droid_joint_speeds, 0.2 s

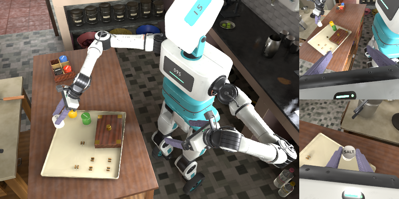R joints 92 42 -97 85 -123 66 67, 681 -284 158, 61 -15 -78, -25 -97 0, 49. L joints 42 79 -11 114 -45 90 -45, 340 235 337, 2 -76 -65, -100 -3 0, 128. Torso joints 394. Base. Camera 819 601 1164, -44 -52 -74, -79 62 3

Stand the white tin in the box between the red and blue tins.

[0.04, 0.49, -0.03, 0.38, -0.11, 0.22, 0.32, 0.66, 0.02, -0.01, -0.01, -0.01, 0.00, 0.01, 0.01, 0.00, -0.003, 0.000, 0.000, 0.00]
